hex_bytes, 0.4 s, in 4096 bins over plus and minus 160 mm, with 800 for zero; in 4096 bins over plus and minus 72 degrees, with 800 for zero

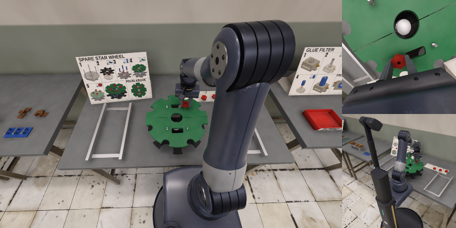R 77 559 465, 0 100 0, -100 0 9, 34. Base. Head -3 54. Camera 734, 0 81 58, 100 0 0

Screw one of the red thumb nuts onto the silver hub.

8017FA834800800B2EFFF800800800800800
